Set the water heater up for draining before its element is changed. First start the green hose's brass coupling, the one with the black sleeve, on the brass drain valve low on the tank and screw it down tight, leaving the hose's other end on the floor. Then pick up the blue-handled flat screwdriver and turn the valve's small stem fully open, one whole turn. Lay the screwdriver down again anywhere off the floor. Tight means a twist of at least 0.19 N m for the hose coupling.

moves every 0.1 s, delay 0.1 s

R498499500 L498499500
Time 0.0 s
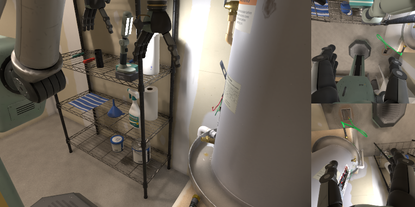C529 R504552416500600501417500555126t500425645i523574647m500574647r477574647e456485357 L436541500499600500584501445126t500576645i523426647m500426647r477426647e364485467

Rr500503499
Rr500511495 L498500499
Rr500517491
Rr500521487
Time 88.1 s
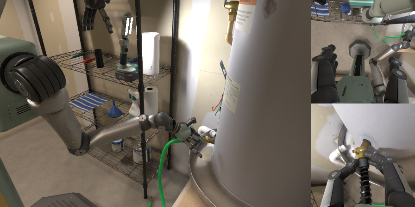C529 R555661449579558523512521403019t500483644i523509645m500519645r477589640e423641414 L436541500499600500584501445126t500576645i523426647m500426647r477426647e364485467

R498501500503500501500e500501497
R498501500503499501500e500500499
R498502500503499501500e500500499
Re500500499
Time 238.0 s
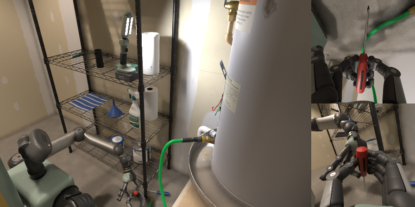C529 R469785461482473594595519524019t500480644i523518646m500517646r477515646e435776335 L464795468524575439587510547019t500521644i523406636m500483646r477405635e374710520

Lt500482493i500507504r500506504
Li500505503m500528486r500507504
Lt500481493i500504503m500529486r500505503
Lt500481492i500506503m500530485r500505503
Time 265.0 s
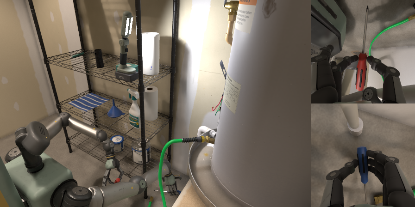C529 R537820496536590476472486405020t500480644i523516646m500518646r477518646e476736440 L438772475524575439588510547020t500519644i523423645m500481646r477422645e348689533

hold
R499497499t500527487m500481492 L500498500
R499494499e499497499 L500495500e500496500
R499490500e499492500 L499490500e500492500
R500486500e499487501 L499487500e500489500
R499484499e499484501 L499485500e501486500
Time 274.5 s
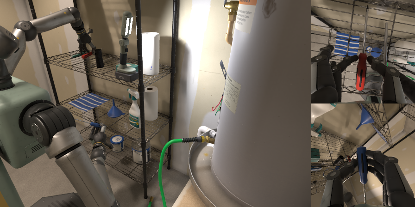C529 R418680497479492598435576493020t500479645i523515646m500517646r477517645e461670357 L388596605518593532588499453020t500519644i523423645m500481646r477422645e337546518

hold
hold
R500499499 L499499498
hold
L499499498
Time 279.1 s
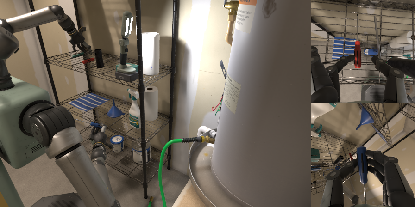C529 R419680497479492598435576492020t500479645i523515646m500517646r477517646e461670357 L384591591531586540581497442042t500531645i523397629m500471646r477398629e309543517

L500501445508510493500
L502506446506509495500
R500499499 L504510446505508498500
L506514447503506501500
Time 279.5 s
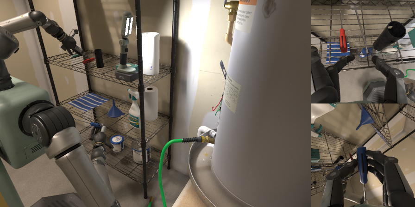C529 R419680497479492598435576492020t500479645i523515646m500517646r477517646e461670357 L385592568545577544573497431042t500531645i523397629m500471646r477398629e285550514

L507516449501505503500e496496494
L510520451500505505500e506489495
L511522452499504508500
L512525455497503510500
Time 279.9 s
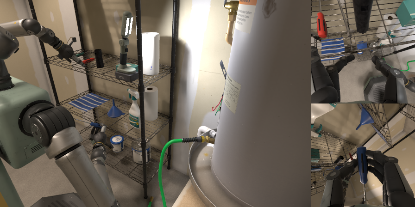C529 R419680497479492598435576492020t500479645i523515646m500517646r477517646e461670357 L388600546544579543567502426042t500531645i523397629m500471646r477398629e282549511

L513529456496503512500
L514531460495502514500
L514534461494502516500
L515535464492502516500e555483498
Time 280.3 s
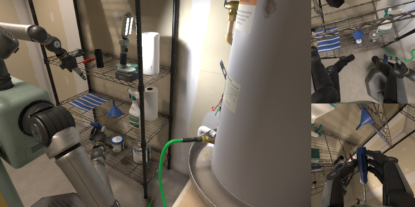C529 R419680497479492598435576492020t500479645i523515646m500517646r477517646e461670357 L394613528530588537564511424042t500531645i523397629m500471646r477398629e297541511

L515537466491503516500e556485495
L514538469491503516500e557493498
L514540470490503516500e558503502
L514541472490504515500e556511504
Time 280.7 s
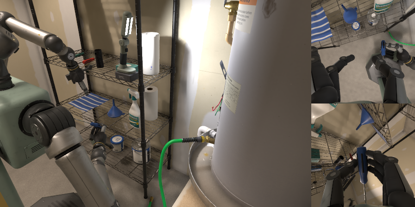C529 R419680497479492598435576492020t500479645i523515646m500517646r477517646e461670357 L400630513508597525557516420042t500531645i523397629m500471646r477398629e321535509

L515542472491505514500e558515503
L517541472494506513500e560518498
L518540473496506513500e562520492
L518535475499506512500e559519485
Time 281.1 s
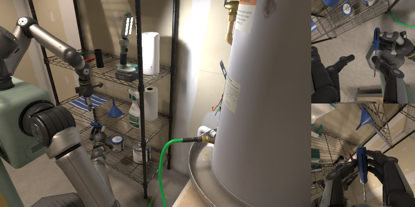C529 R419680497479492598435576492020t500479645i523515646m500517646r477517646e461670357 L406648501488598514547518414042t500531645i523397629m500471646r477398629e347540510

L517529478501506510500e553517479
L513521483502505508500e541514479
L509514488503504506500e530511482
L504507493502502503500
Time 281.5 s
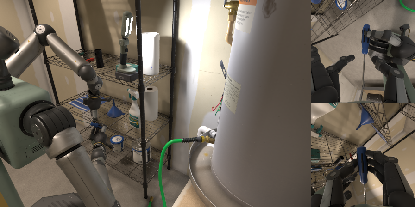C529 R419680497479492598435576492020t500479645i523515646m500517646r477517646e461670357 L413659493475595517537526411042t500531645i523397629m500471646r477398629e369548501

hold
L499499500
hold
Rt500530485m500483493
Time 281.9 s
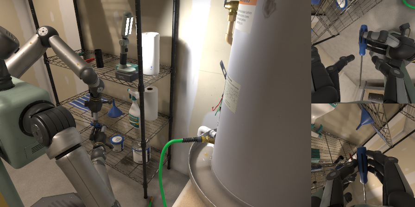C529 R419680497479492598435576492020t500479645i523515646m500517646r477517646e461670357 L414661492474595519536528411042t500531645i523397629m500471646r477398629e374549499

hold
L499499501
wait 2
L498499500
hold
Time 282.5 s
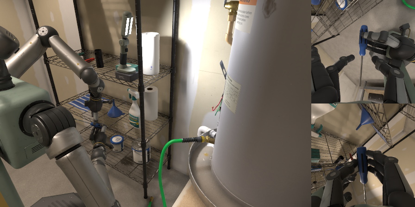C529 R419680497479492598435576492020t500479645i523515646m500517646r477517646e461670357 L414661492474595519536528411042t500531645i523397629m500471646r477398629e373549499

hold
L497508502t500496500m500502501
L494516504t500495500m500504501
L493518504m500505500
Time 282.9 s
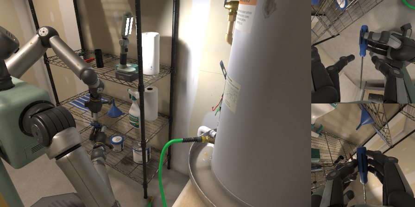C529 R419680497479492598435576492020t500479645i523515646m500517646r477517646e461670357 L413663493474595519536528411040t500530645i523397629m500472647r477398629e373550499

L494514503t500492498i500502501m500512497r500500501
L495511502t500499500i500500499m500502500
L496509502i500499499
L497505501i500498499m500496501r500501500
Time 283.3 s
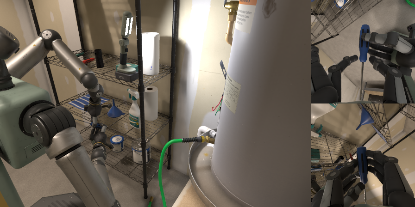C529 R419680497479492598435576492020t500479645i523515646m500517646r477517646e461670357 L411669494474595519536528411028t500524644i523399630m500479646r477397629e374554502

Lt500501500i500500501
Li500501501r500499499
Lr500496496
Lt500498500m500502500r500497497
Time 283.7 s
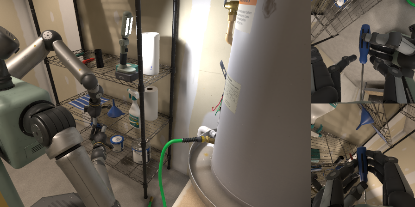C529 R419680497479492598435576492020t500479645i523515646m500517646r477517646e461670357 L411670494474595519536528411032t500526645i523398630m500476647r477400632e375554502

Lt500495500m500505500
hold
Lt500495500m500505500
Lt500495500m500505500
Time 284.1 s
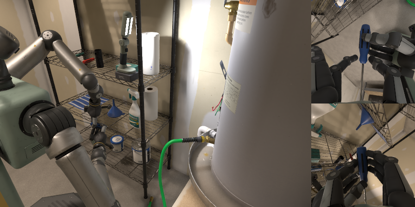C529 R419680497479492598435576492020t500479645i523515646m500517646r477517646e461670357 L411670494474595519536528411024t500522645i523401632m500480647r477401633e375554502

Lt500501500m500505500
L499500500t500495499m500507498
Lt500484494i500499499m500524489r500499499
Lt500472486i500502502m500537477r500502501
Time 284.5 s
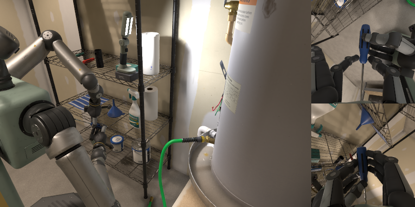C529 R419680497479492598435576492020t500479645i523515646m500517646r477517646e461670357 L411670494474595519536528411020t500521645i523401632m500483647r477401633e375554502

Lt500470484i500505504m500541473r500505504
Lt500470484i500506505m500542473r500505504
Lt500471485i500506504r500503502
Li500505504r500502502
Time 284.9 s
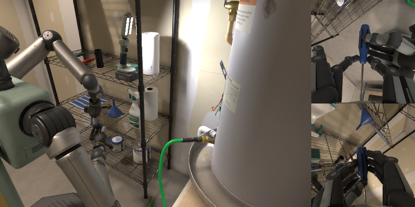C529 R419680497479492598435576492019t500480644i523514646m500517646r477517646e461670357 L411670494474595519536528411017t500518644i523406636m500484646r477408638e375555503

Lr500502501
hold
hold
Rt500515494i500493497m500491497r500493498
